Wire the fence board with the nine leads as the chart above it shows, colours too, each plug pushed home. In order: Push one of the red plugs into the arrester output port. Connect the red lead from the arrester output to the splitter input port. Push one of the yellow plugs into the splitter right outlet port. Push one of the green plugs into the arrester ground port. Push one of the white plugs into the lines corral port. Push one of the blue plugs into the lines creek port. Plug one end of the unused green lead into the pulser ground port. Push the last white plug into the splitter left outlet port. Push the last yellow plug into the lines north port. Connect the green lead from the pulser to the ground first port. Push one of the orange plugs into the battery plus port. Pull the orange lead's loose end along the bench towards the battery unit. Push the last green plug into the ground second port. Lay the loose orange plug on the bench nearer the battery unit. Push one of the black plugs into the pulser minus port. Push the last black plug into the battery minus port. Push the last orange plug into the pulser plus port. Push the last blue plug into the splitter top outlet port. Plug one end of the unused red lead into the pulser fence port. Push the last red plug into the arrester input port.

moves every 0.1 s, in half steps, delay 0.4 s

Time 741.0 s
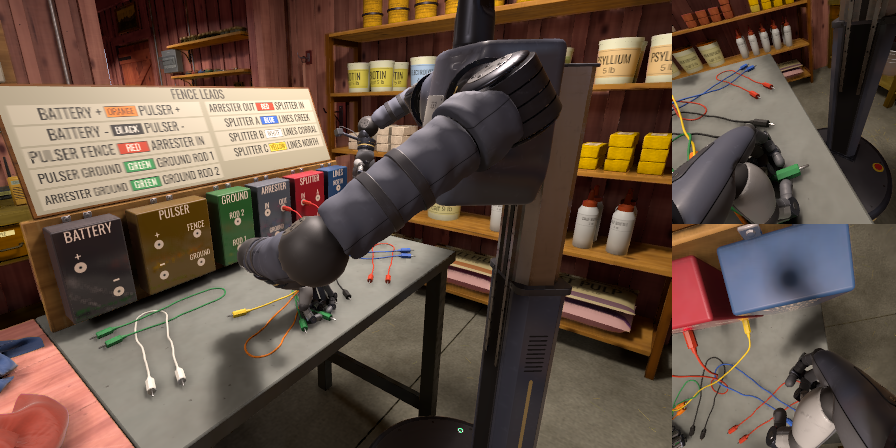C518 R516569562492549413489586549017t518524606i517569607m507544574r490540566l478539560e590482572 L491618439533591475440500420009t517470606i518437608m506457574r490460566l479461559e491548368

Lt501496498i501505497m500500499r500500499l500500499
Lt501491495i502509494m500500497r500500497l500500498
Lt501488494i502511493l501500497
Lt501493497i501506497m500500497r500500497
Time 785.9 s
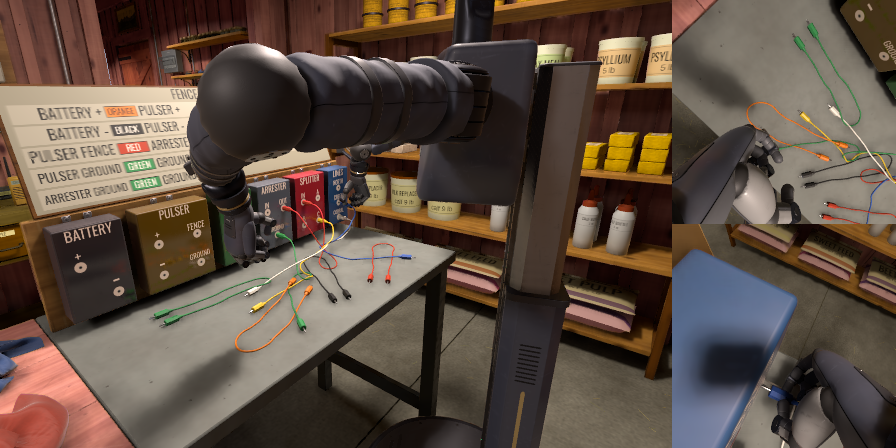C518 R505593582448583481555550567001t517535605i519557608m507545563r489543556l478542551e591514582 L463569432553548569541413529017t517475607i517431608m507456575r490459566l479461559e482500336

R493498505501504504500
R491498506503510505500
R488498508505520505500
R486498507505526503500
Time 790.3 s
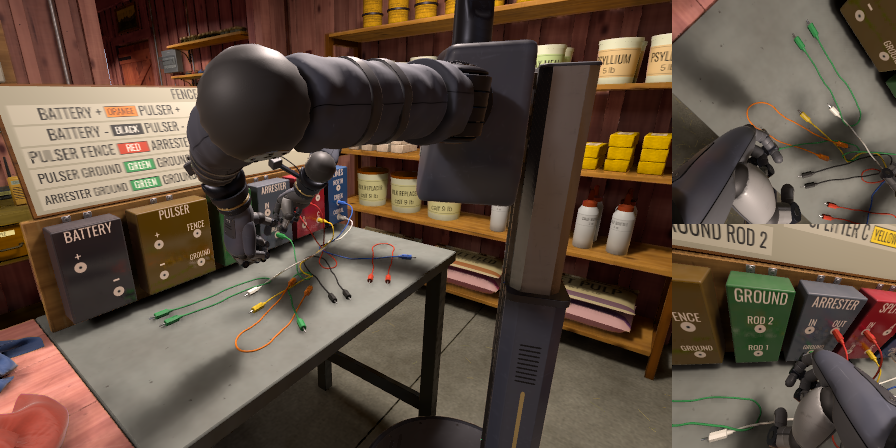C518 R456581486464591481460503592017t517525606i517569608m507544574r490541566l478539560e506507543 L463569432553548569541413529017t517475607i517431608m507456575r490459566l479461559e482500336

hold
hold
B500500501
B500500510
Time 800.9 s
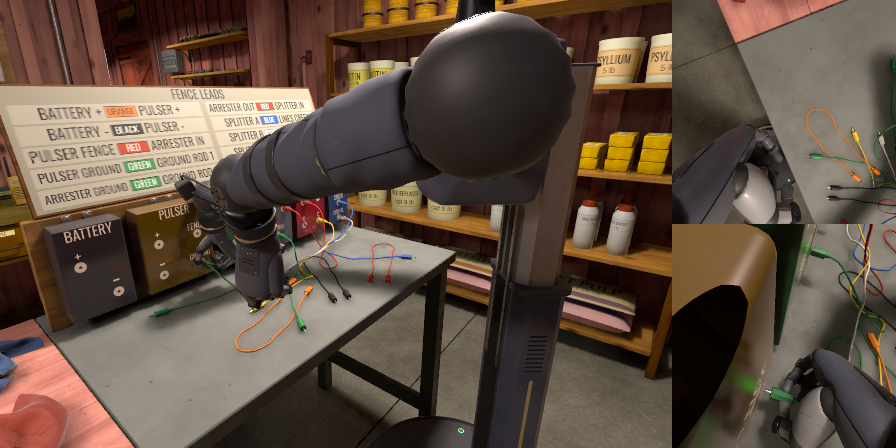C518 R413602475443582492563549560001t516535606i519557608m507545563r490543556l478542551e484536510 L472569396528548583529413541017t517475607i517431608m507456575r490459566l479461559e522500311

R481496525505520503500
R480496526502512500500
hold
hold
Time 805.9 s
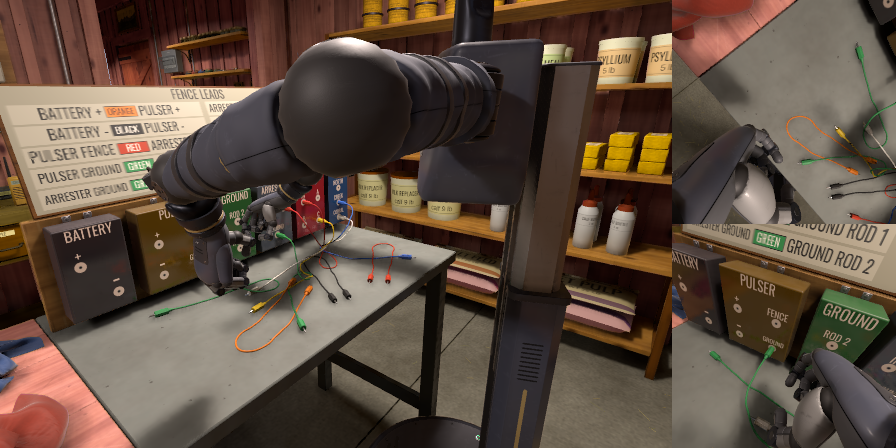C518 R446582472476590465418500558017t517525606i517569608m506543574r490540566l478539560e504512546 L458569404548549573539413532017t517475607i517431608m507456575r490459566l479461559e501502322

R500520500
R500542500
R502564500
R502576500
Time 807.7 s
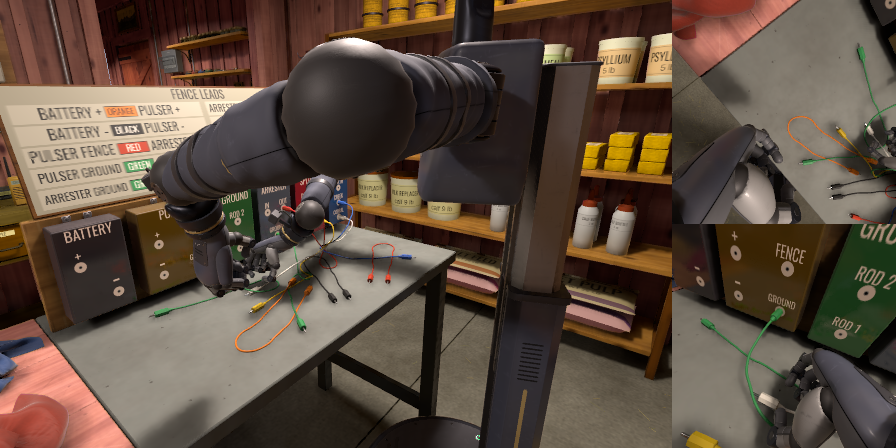C518 R446610472476591465418500558017t517525606i517569608m506543574r490540566l478539560e505529540 L458569403548548573538413532017t517475607i517431608m507456575r490459566l479461559e501502321

R493526496500506500500
R498520500
R500510500
R502504500
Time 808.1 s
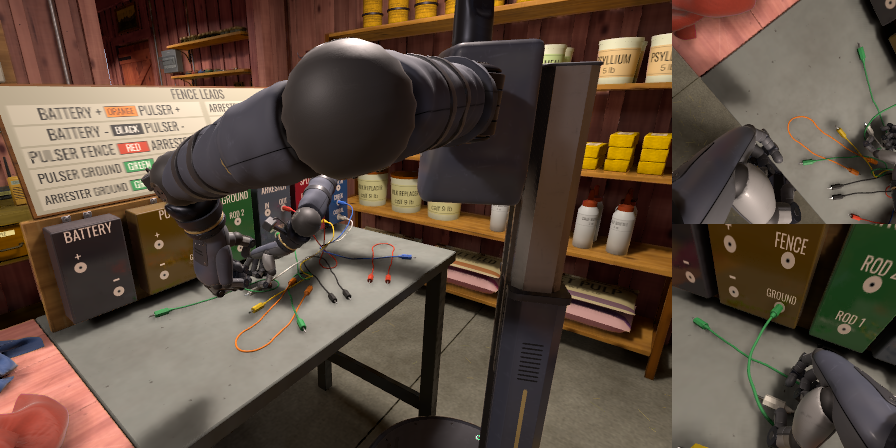C518 R444614470473591468423500563017t517525606i517569608m506543574r490540566l478539560e504533536 L458569403548548573538413532017t517475607i517431608m507456575r490459566l479461559e501502321

hold
hold
Rt500504500i500496500
Ri500495500
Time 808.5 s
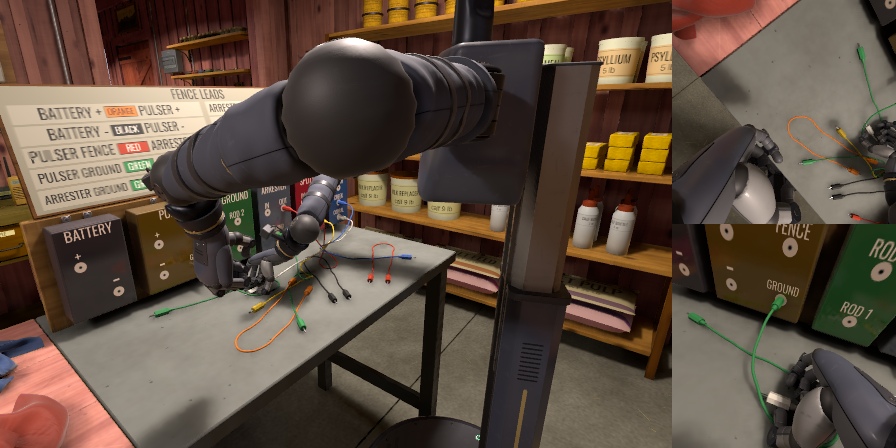C518 R443618470473591468424500565017t517525606i517569608m506543574r490540566l478539560e504535533 L458569403548548573538413532017t517475607i517431608m507456575r490459566l479461559e501502321

Rt500504500
Rt500503500i501495500
Ri501495500
Rt500502500i501495500
Rt500503500i500495500
Rt500503500i500495500
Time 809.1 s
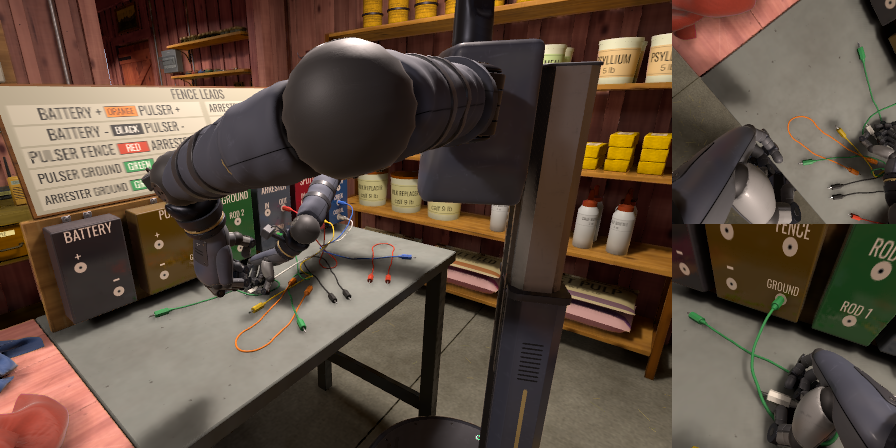C518 R443618470473591468424500565012t518527606i517566608m506543574r490540566l478539560e505536533 L458569403548548573538413532017t517475607i517431608m507456575r490459566l479461559e501502321

Rt499504500i500495500
Rt499500500i500499500
Rt500504498i501495497m500500499r500500499l501500499
Rt501510495i502490494m500500497r500500497l501500497
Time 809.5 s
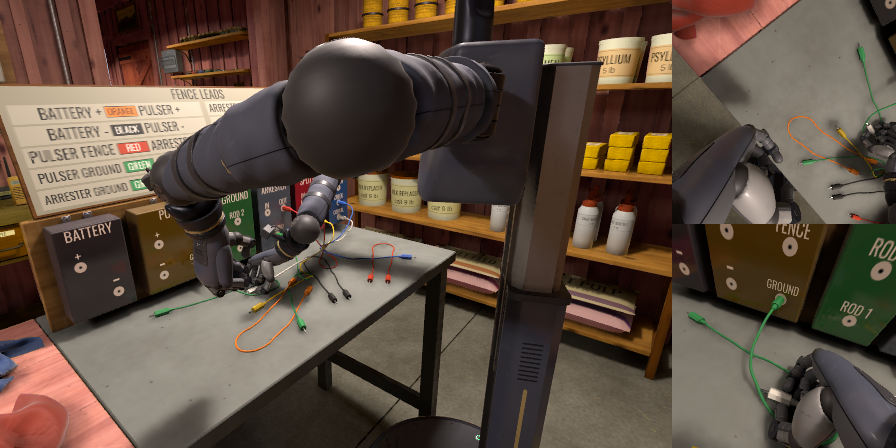C518 R443618470473591468424500565006t518530606i518560608m506543574r490540566l478539560e505536533 L458569403548548573538413532017t517475607i517431608m507456575r490459566l479461559e501502321

Rt502513493i503487492
Rm500500497r500500497
Rt501512494m500500497r500500497l501501497
Rm500500497
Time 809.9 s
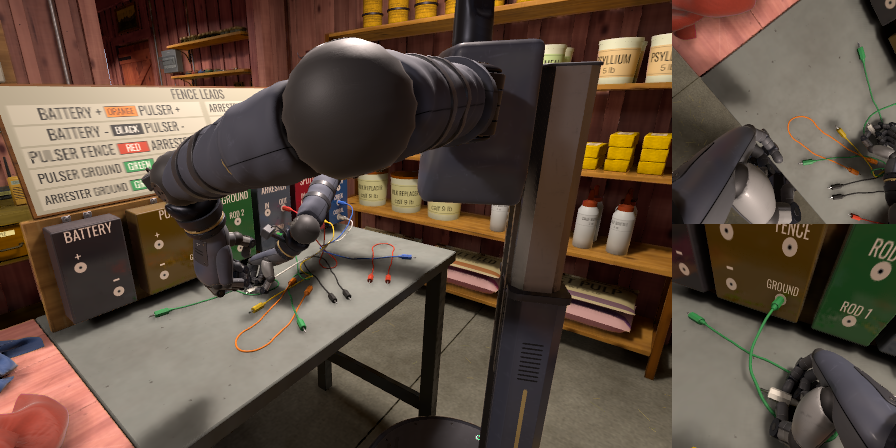C518 R443618470473591468424500565004t518532607i518558608m506543574r490540566l478539560e504536533 L458569403548548573538413532017t517475607i517431608m507456575r490459566l479461559e501502321

Rm500500497r500500497
Rt501512494m500500497r500500497l500500498
hold
R500498500t501514493i503485492m500500497r499501497l500500498
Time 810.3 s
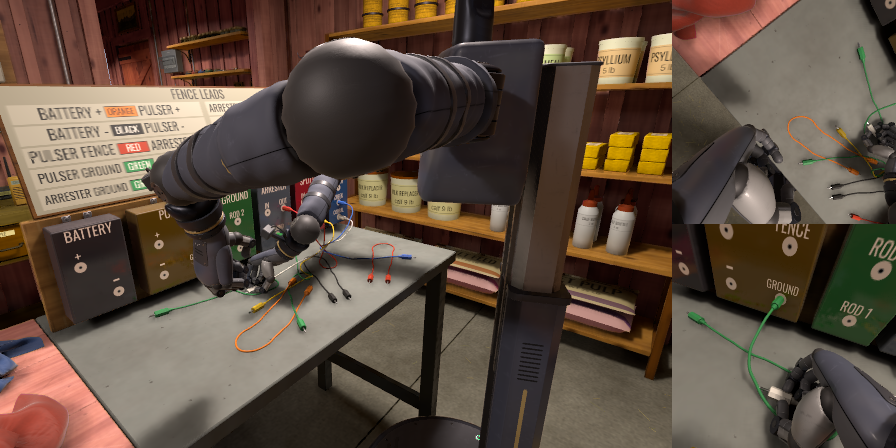C518 R443618470473591468424500565001t518534606i518557608m506543570r491540562l479539556e505536533 L458569403548548573538413532017t517475607i517431608m507456575r490459566l479461559e501502321

R500488500498504498500t502520488i504481487m500500497l500501498
R502474500495506495500i504480487
R505454503491512492500t502521487i504479486m500501498r500501499l500501499
R511434504488518489500r500502499l500501499
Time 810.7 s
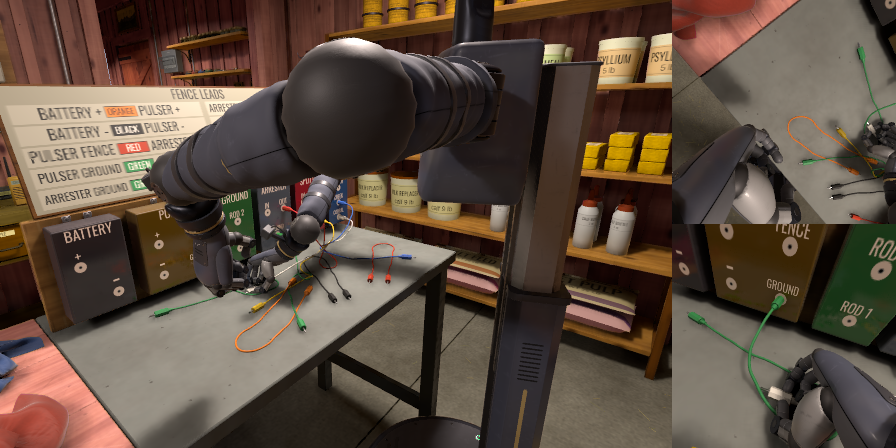C518 R443618470473591468424500565001t518534606i518557608m506543567r491540559l479540554e505536533 L458569403548548573538413532017t517475607i517431608m507456575r490459566l479461559e501502321

R530418512483524484500e500454537
R549408519478530479500
R566408526475532481500
R579416533475532482500
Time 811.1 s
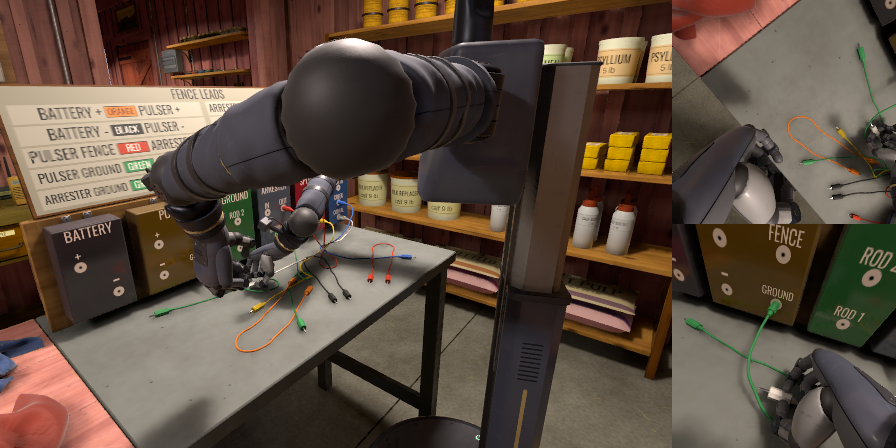C518 R444612470474591466427505568001t518534606i519557608m506544564r490541557l479541552e504533535 L458569403548548573538413532017t517475607i517431608m507456575r490459566l479461559e501502321

R583430542471534482500
R583442550467538483500
R581458560466538485500
R576474565464538486500
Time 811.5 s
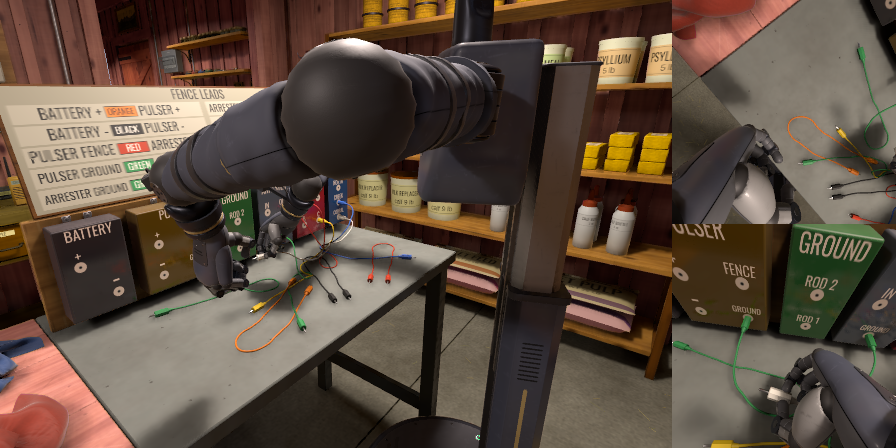C518 R454593474478588457445525580001t518534606i519557608m506544563r490542556l478542551e507524545 L458569403548548573538413532017t517475607i517431608m507456575r490459566l479461559e501502321

R571488568463540490500
R569496572463540492500
R566500573462538496500
R562500572464538498500
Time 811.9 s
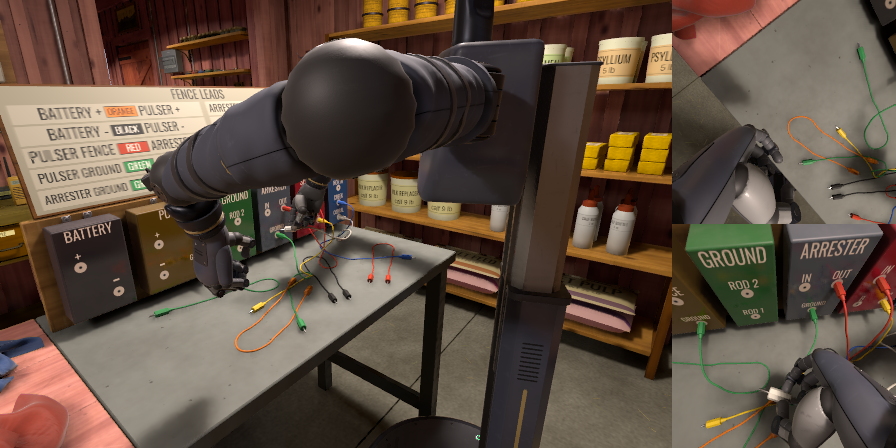C518 R471580484474579445472549583001t517534606i519557608m506544563r490542556l478542551e520520562 L458569403548548573538413532017t517475607i517431608m507456575r490459566l479461559e501502321

R560502574463538500500
R555506579464538505500
R543516589464538507500
R528524598465536509500
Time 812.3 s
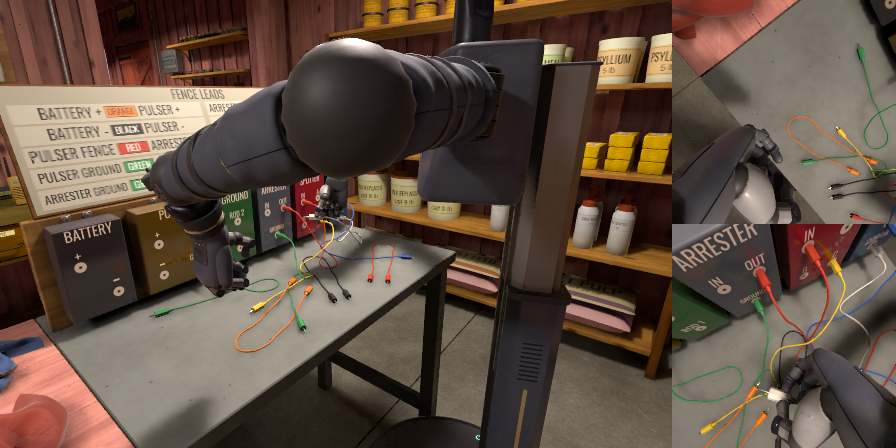C518 R484578496462566435495569572001t517534606i519557608m506544563r490542556l478542551e548520578 L458569403548548573538413532017t517475607i517431608m507456575r490459566l479461559e501502321

R504532605469532510500
R482540605475528511500
R464548595479526512500
R454552580479524510500
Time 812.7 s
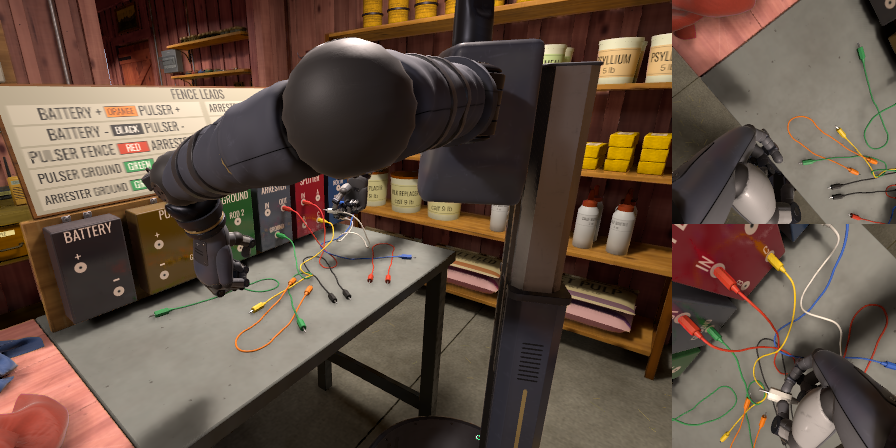C518 R497579516439544434513588546001t517534606i519557608m506544563r490542556l478542551e580511583 L458569403548548573538413532017t517475607i517431608m507456575r490459566l479461559e501502321

R446554554479524512500
R437556526481526514500
R447548497483522511500
R461532482488516508500e484564490
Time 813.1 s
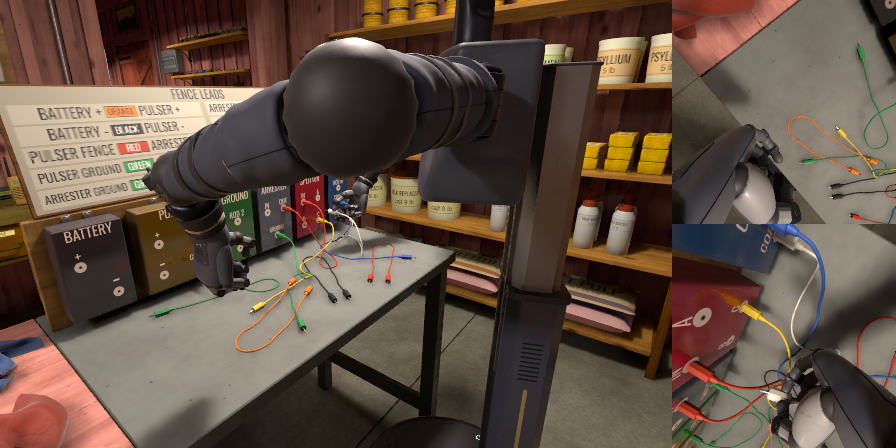C518 R495585536424527442514595527001t517534606i519557608m506544563r490542556l478542551e589506582 L459569403548548573538413532017t517475607i517431608m507456575r490459566l479461559e502502321

R478518487495510505500
R491508496
hold
hold
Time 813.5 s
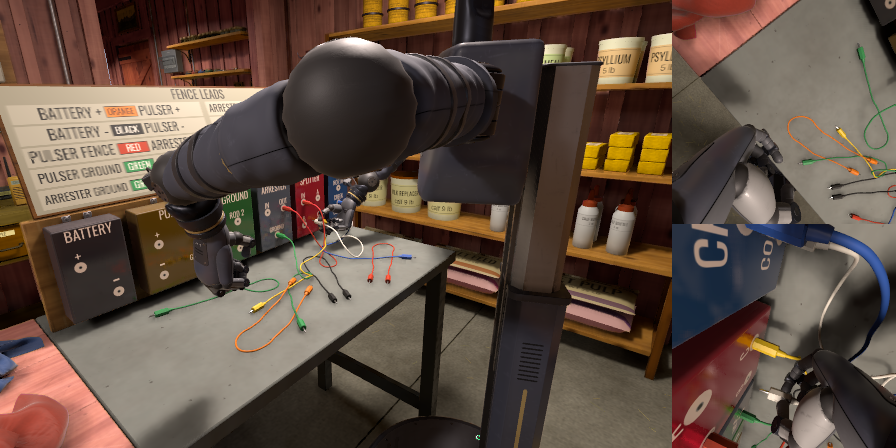C518 R481597545412510454507599508001t517534606i519557608m506544563r490542556l478542551e580517582 L458569403548548573538413532017t517475607i517431608m507456575r490459566l479461559e502502321

R498500500498500500500
R495500503
R495502505
R495502503498500498500
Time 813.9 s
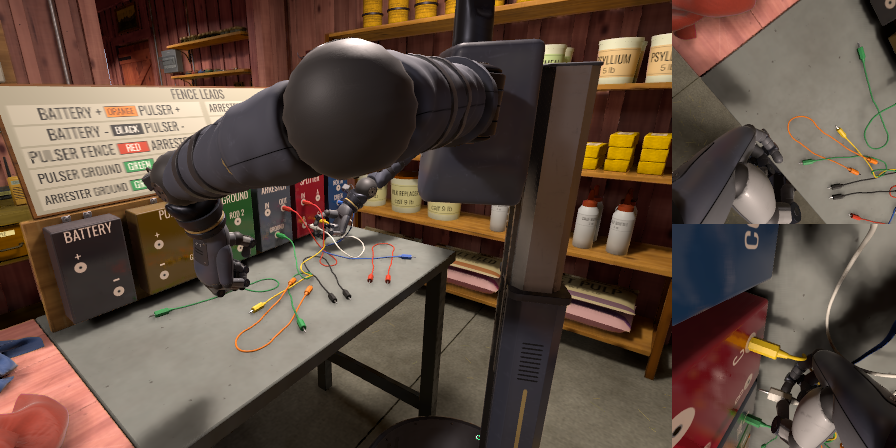C518 R478600544409507458505600506001t517534606i519557608m506544563r490542556l478542551e580523581 L459569403548548573539413532017t517475607i517431608m507456575r490459566l479461559e502502321

R495502503
R494500507498498498500
R495502505
R492500507
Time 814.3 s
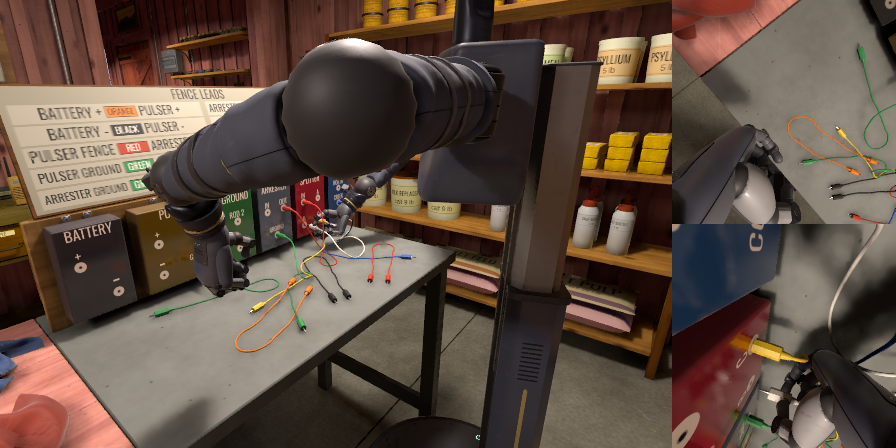C518 R478600544409507458505600505001t517534606i519557608m506544563r490542556l478542551e579522581 L458569403548548573538413532017t517475607i517431608m507456575r490459566l479461559e501502321

R493504505498500500500
R490500508
R490500510
R490500508
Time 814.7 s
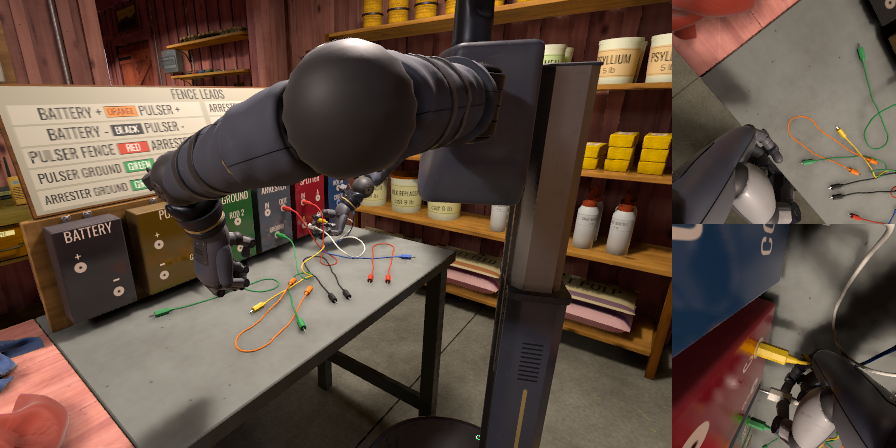C518 R476600546410508458507600504001t517534606i519557608m506544563r490542556l478542551e574518582 L458569403548548573538413532017t517475607i517431608m507456575r490459566l479461559e502502321

hold
hold
hold
R493500505500502498500
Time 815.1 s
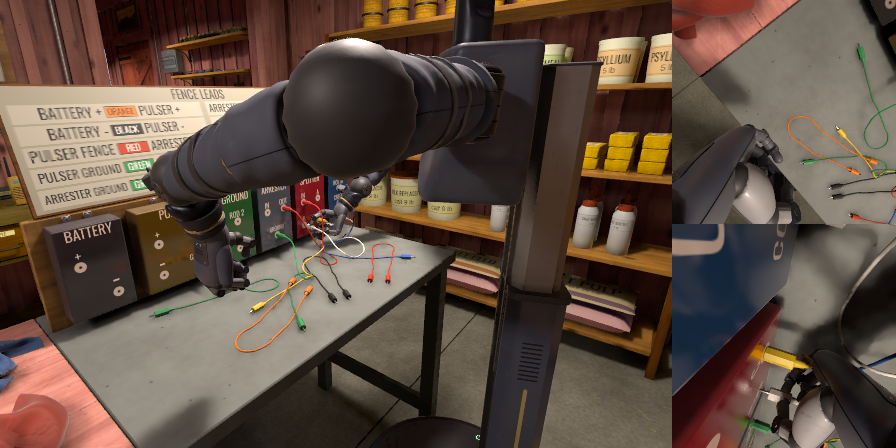C518 R475601547410508458507600503001t517534606i519557608m506544563r490542556l478542551e570516582 L459569403548548573539413532017t517475607i517431608m507456575r490459566l479461559e502502321

R491498506499506496500
R490498510496512491500
R487496512492514488500
R485494513489516483500e498500498
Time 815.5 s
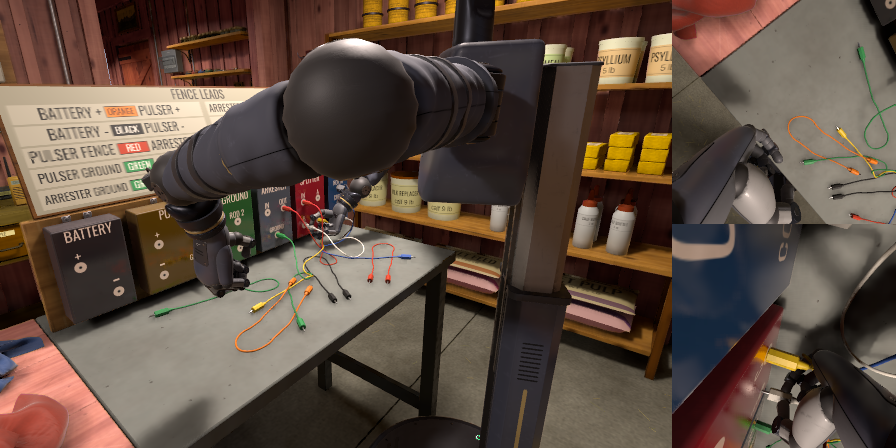C518 R474601547410508458507600503001t517534606i519557609m506544563r490542556l478542551e569515582 L459569403548548573539413532017t517475607i517431608m507456575r490459566l479461559e502502321

R482494517489518483500e498502500
R482496517493512486500
R482494519496504491500t507522486i505478485m500501500r500501499
hold
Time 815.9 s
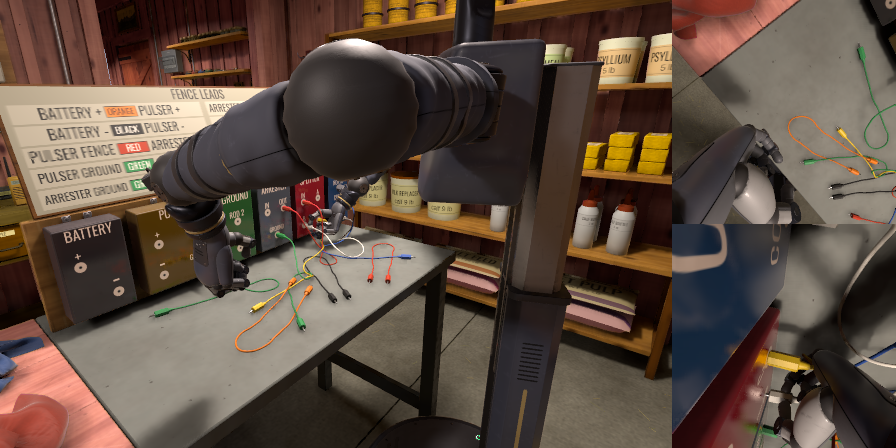C518 R473601549407512465514599498001t514534606i519557609m506544563r490542556l478542551e570517582 L459569403548548573539413532017t517475607i517431608m507456575r490459566l479461559e502502321

hold
hold
R492496509t507519489i504481487m500499501r500500501l500500501 L491500486
R502496500t506508495i502492494m500499505r500499502l501499503 L485502462
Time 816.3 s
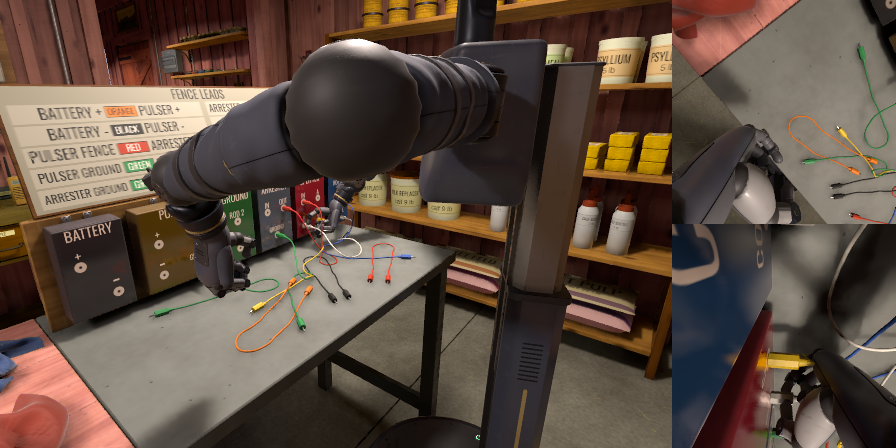C518 R472600550406518472522597489001t513535606i519557609m506545563r490542556l478542551e569516582 L459568402548548573539413532017t517475607i517431608m507456575r490459566l479461559e502502321

R504496499t505496500i500507498m500500507r500499505l501498507 L482502439
R506494499t503491500i498512499m500499509r500498505l500498504 L481500426
R527484499t503490500i498513500m500499507r500499505l500499503 L485500434
R547470498t502492500i498510500r500499504l500500502 L490500451
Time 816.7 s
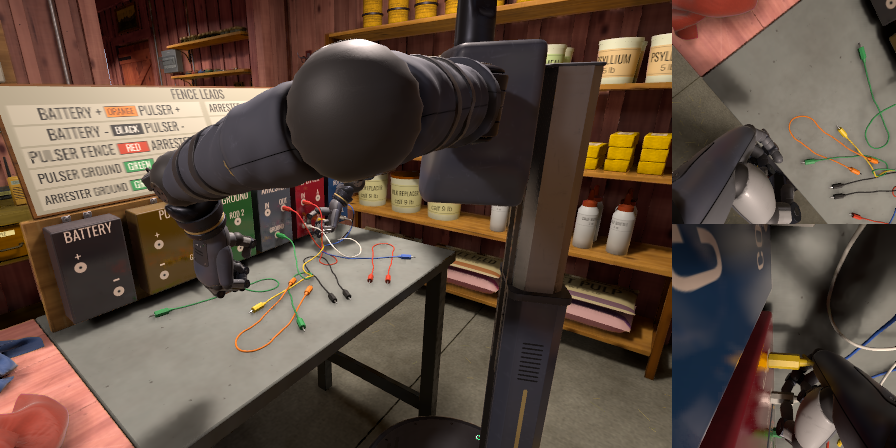C518 R472600550406519473522597488001t512535606i518557609m506545563r490543556l478542551e569516582 L459568402548548573539413532017t517475607i517431608m507456575r490459566l479461559e502502321

R570458488501494496500t501497500i499503500 L495500474
R585448475499492494500i500499500r500500502
R586440449500486490500r500500502l500500502
R578438422499480485500
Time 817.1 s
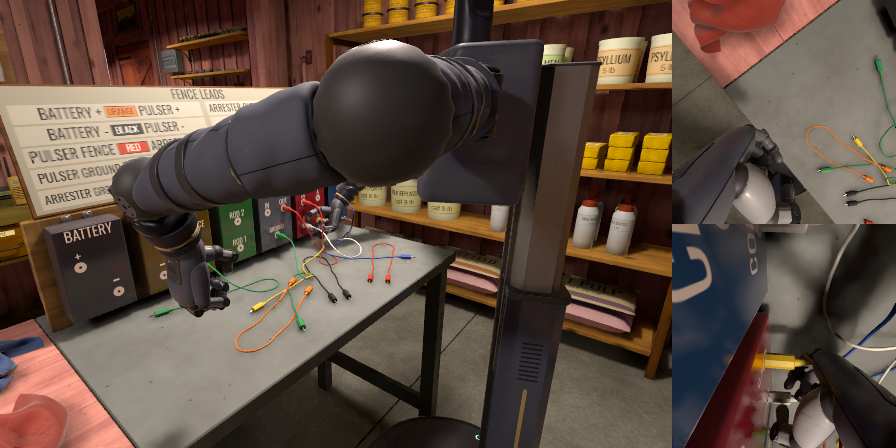C518 R473600550405518473522597489010t516529606i518565607m506544571r490541561l478539556e573515583 L454569388548548573538413532017t517475607i517431608m507456575r490459566l479461559e508503318

R555446405503470478500
R527458401506462473500t500501500
R506470405508458471500
R492478410512456472500e407526513 L498500502
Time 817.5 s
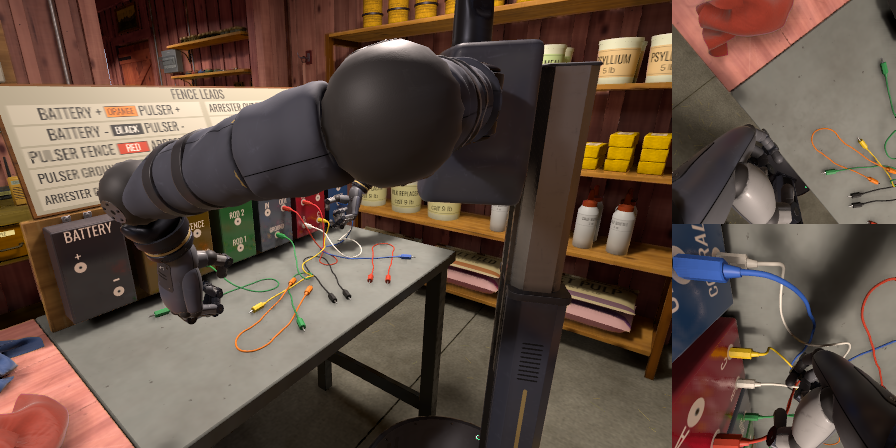C518 R491588544408523468527596490017t517524606i517570608m506543574r490541565l478539558e589506582 L454569384548548573538413532017t517475607i517431608m507456575r490459566l479461559e508503318

R483484417518456475500e380526507
R475488423521456478500e362522497
R470492428525456481500e352514485
R463492431528456485500e349510470
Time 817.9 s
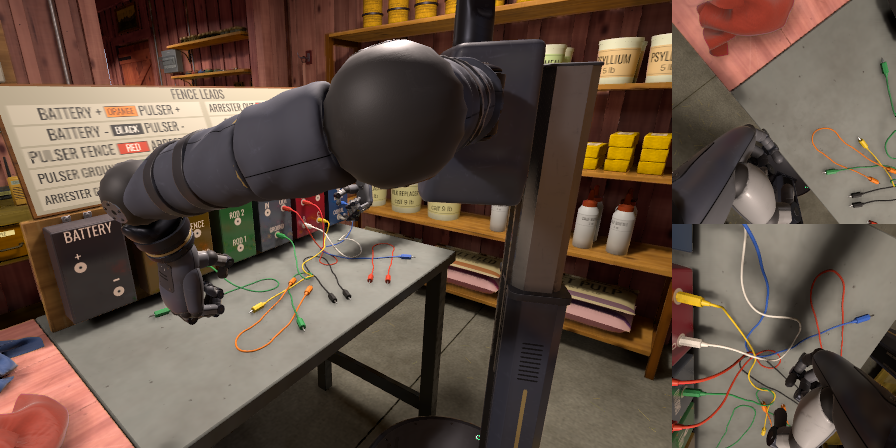C518 R500579523425540448545589503017t517525606i517569608m506543574r490541566l478539560e587506582 L454569384548548573538413532017t517475607i517431608m507456575r490459566l479461559e509503317

R458496436531456490500e352508454
R453502441532454492500e356500439
R453504443533452497500e368494429
R453502441534452503500e380490419
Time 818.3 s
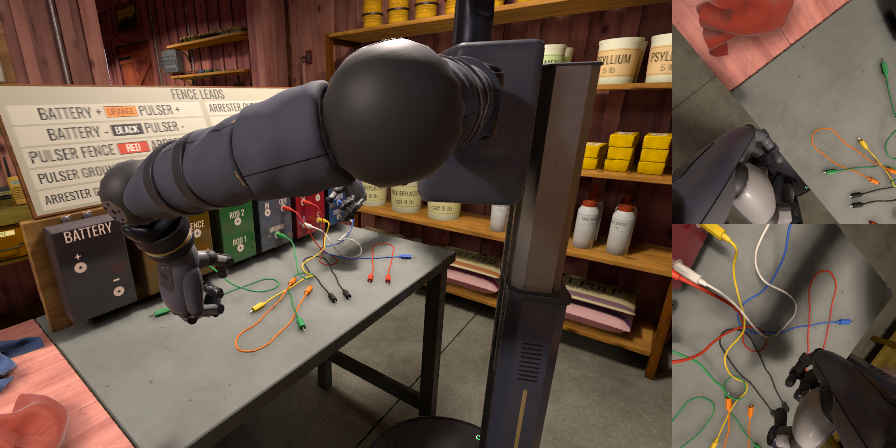C518 R497577508450558436554579529016t517525606i517569608m506543574r490541566l478539560e559510582 L454569384548549573538413532017t517475607i517431608m507456575r490459566l479461559e509503318

R451502441533452509500e393484414
R453504443532450513500
R453502443531450517500
R453504443530450521500
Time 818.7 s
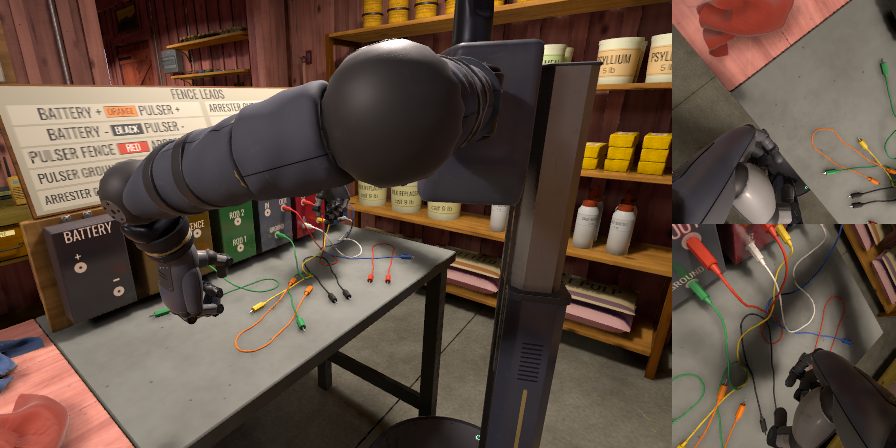C518 R487578493480578440540562567016t517525606i517569608m506543574r490541566l478539560e528511570 L453569384548549573538413532017t517475607i517431608m507456575r490459566l479461559e509502317

R453512441525448526500
R452518439522446529500
R450528436520444533500
R450540434515442534500
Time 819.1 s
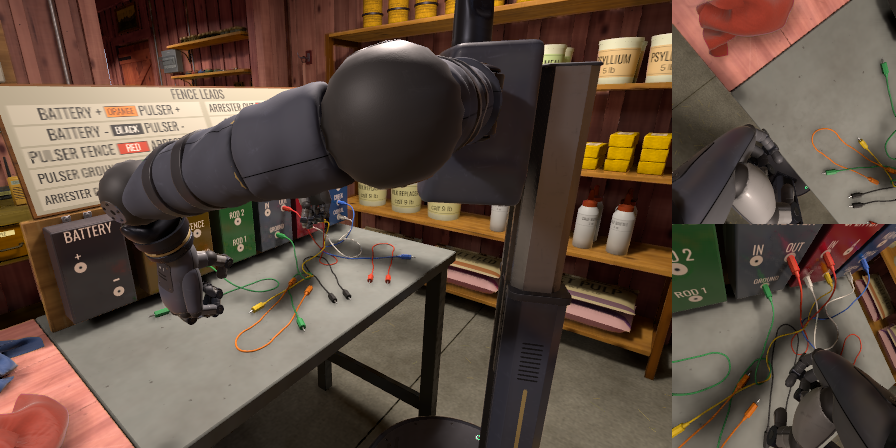C518 R479579483492588454511547588016t517525606i517569608m506543574r490541566l478539560e507507551 L453569384548548573538413532017t517475607i517431608m507456575r490459566l479461559e509503317

R451556432509442535500
R451568432505442536500
R459580442502450531500
R471586455499462524500
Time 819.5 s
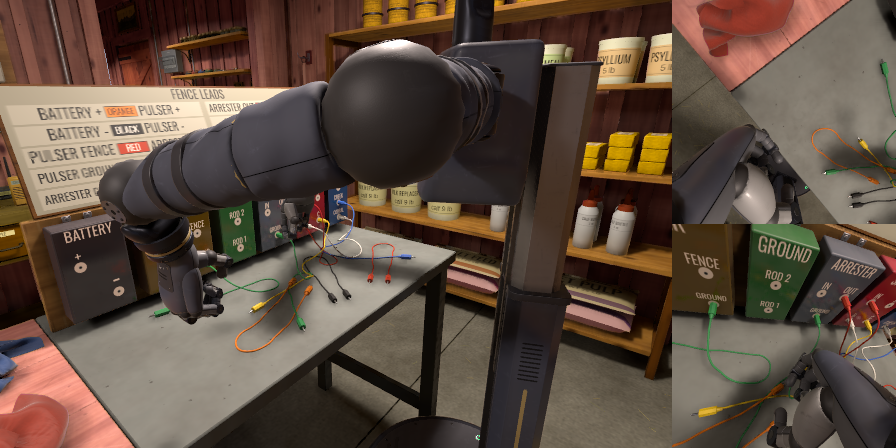C518 R466583468488594469461524589016t517525606i517569608m506543574r490541566l478539560e497506534 L454569384548548573538413532017t517475607i517431608m507456575r490459566l479461559e509503317

R485578476497478514500
R497560493
R502534500
hold
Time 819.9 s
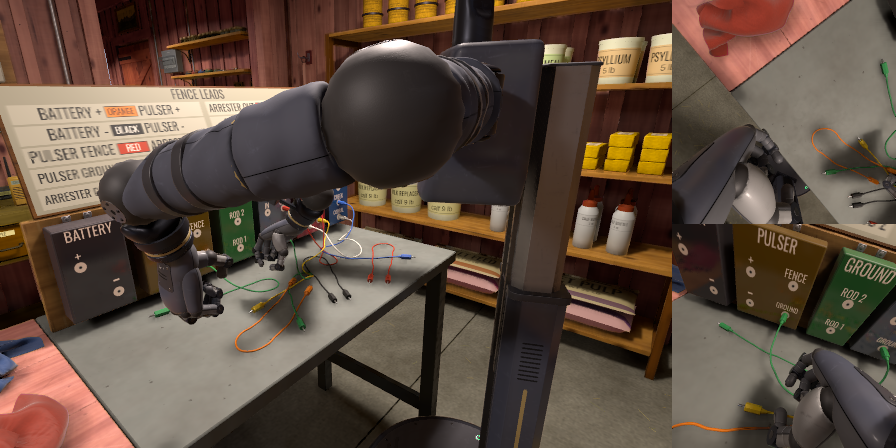C518 R455597454478592468425505566016t517525606i517569608m506543574r490541566l478539560e494513522 L454569384548548573538413532017t517475607i517431608m507456575r490459566l479461559e509503317

R502502502500500500500
hold
hold
hold
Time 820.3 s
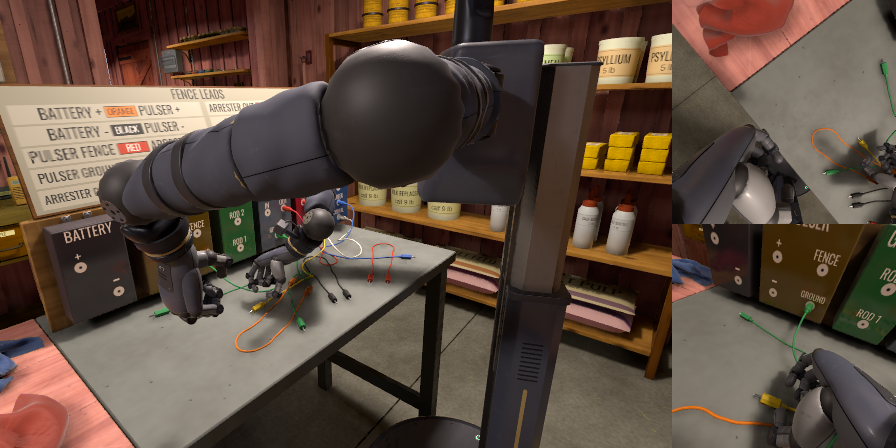C518 R453610450476591465418501558016t517525606i517569608m506543574r490541566l478539560e495522518 L453569384548548573538413532017t517475607i517431608m507456575r490459566l479461559e509503317

hold
L500498502
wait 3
R495510497
R489520496500498500500
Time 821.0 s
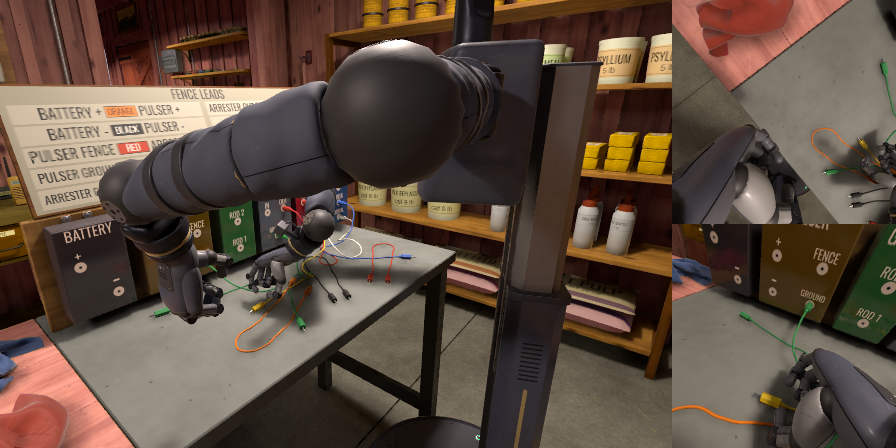C518 R453610451476591465418501558016t517525606i517569608m506543574r490541566l478539560e495522518 L453569384548548573538413532017t517475607i517431608m507456575r490459566l479461559e508503318

R486526497
R488528498502498502500
R494526499e510530500
R500520500500498500500e512530509
hold
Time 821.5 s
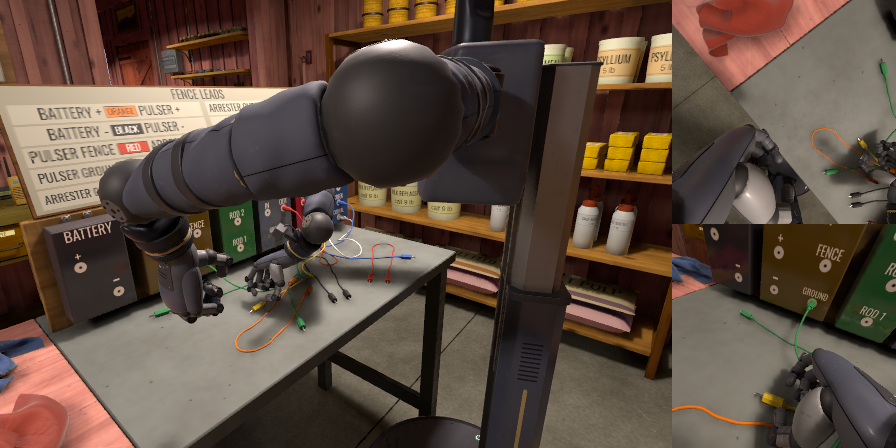C518 R452612450476591465418501557016t517525606i517569608m506543574r490541566l478539560e495524517 L453569384548548573538413532017t517475607i517431608m507456575r490459566l479461559e508503318

hold
R500502500
hold
R500500500t500504500i501496500
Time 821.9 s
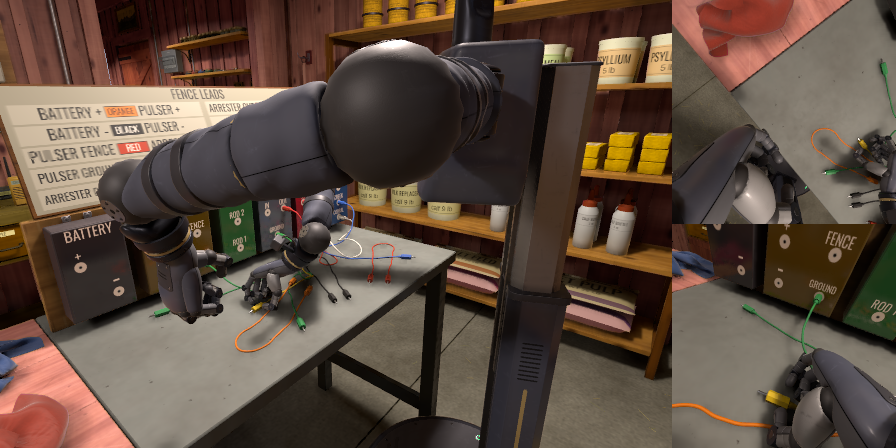C518 R450618450476591465417500556016t517525606i517569608m506543574r490541566l478539560e497530517 L453569384548548573538413532017t517475607i517431608m507456575r490459566l479461559e508503318

Ri501495500
Rt500504500
Rt500503500i500495500
Ri500495500
Rt499502500i500495500
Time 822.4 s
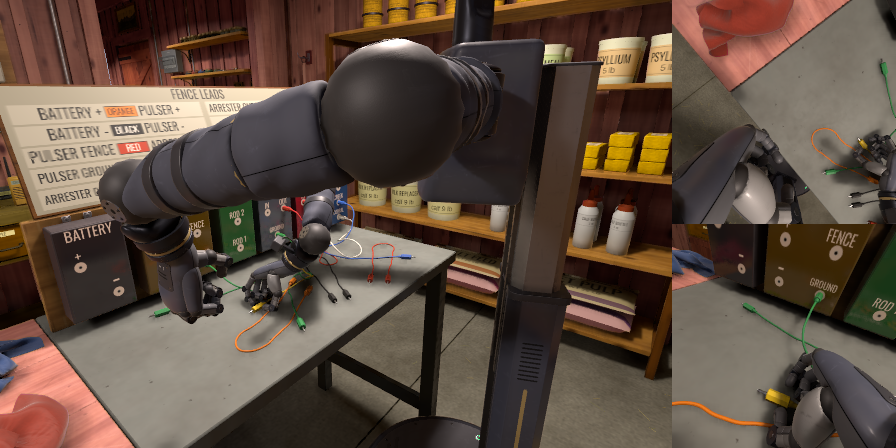C518 R450618450476591465417500556016t517525606i517569608m506543574r490541566l478539560e497530517 L453569384548548573538413532017t517475607i517431608m507456575r490459566l479461559e508503318

Rt500503500i501495500
Rt500504500i501495500
Rt500504500i501495500
Rt500501499i500498499
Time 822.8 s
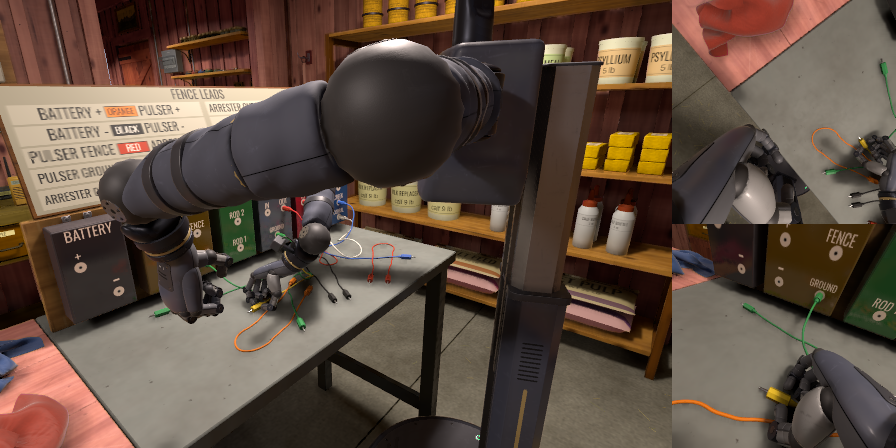C518 R450618450476591465417500556008t518529607i518562608m506543574r490541566l478539560e497530517 L453569384548548573538413532017t517475607i517431608m507456575r490459566l479461559e508503318

Rt500507496i501493496m500500498r500500498l501500498
Rt501512494i502489493m500500497r500500497
Rt501513494i503488493m500500497l501500497
Rt501512494m500500497r500500497
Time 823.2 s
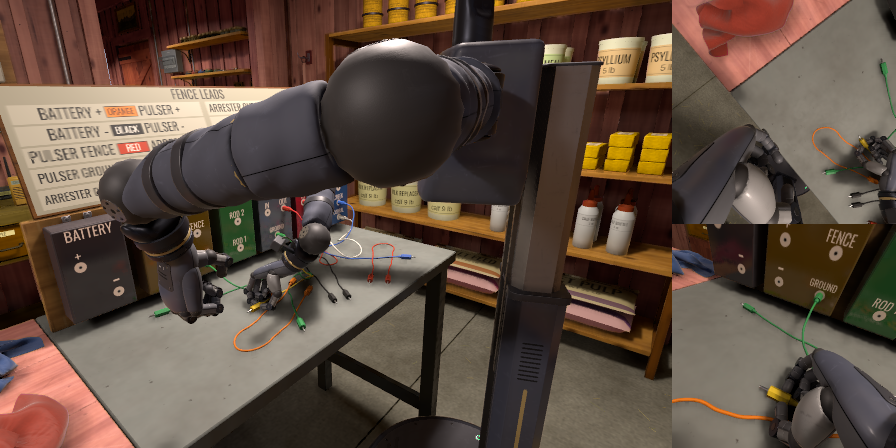C518 R450618450476591465417500556004t518532607i519558608m506543574r490541566l478539560e497530517 L453569384548548573538413532017t517475607i517431608m507456575r490459566l479461559e508503318

Rt501512494i502487493m500500497r500500497l501500498
Rm500500497l500500498
Rt501512494m500500497r500500497l500500498
hold
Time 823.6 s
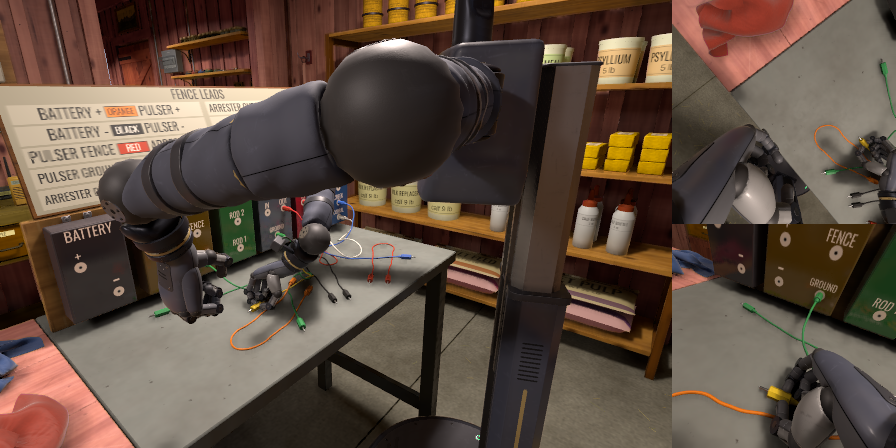C518 R450618450476591465417500556002t518533606i519557608m506543571r490541563l479539557e497530517 L453569384548548573538413532017t517475607i517431608m507456575r490459566l479461559e508503318

Rm500500497r500501497l500501498
R500498500t501515492i503485491m500500497l500501498
R500490502t502520488i504480486
R497476505t503521488i505480486m500501498r499501498l500501498
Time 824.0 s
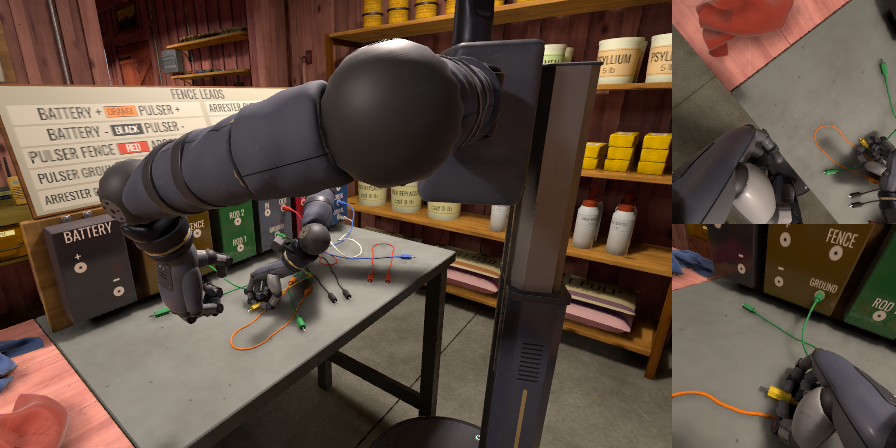C518 R450618450476591465417500556001t518534606i518557608m506543568r490541561l479539555e497530517 L453569384548548573538413532017t517475607i517431608m507456575r490459566l479461559e508503318

R495458513500502500500i504479486
R497440524t503521487
R502428547498506498500
R510424568496510497500
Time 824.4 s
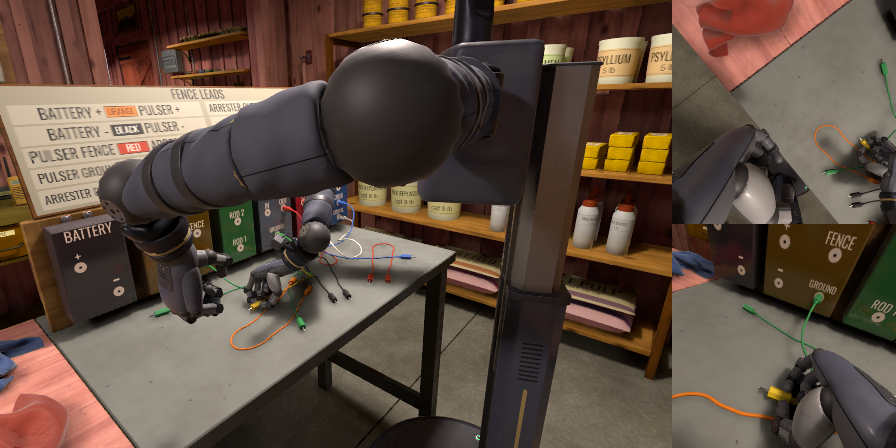C518 R450617450476591465417500556001t517534606i519557608m506543564r491541558l479540552e497529517 L453569384548548573538413532017t517475607i517431608m507456575r490459566l479461559e508503318

R517430583497514495500
R526440591497518495500
R537446594497524493500
R548452590496530491500
